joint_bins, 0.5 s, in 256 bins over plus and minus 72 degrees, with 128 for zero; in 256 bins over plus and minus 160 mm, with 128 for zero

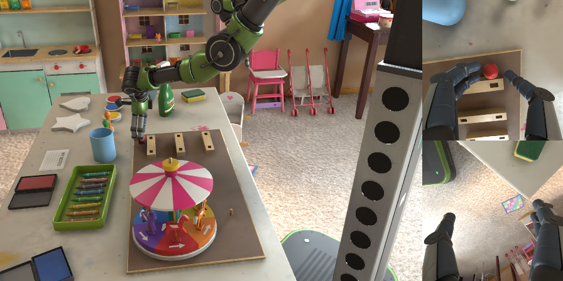R joints 2 49 28 -1 -116 -2, 651 -240 176, 2 0 -100, 100 0 2, 126, tips 0 -75 146, 12 74 147, -12 74 147. L joints 16 27 45 42 -60 90, 639 317 49, 7 5 -100, 58 -81 0, 41, tips 0 29 145, 12 -29 147, -12 -29 147. Torso joints 748. Base. Camera -336 1076 707, 56 -66 -50, -76 -65 0

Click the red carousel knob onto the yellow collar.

128 128 128 128 128 128 255 128 128 128 128 128 128 128 128 128 128 129 124 129 130 126 80 128 127 128 128 130 128 128 129 128 128 128 128 128
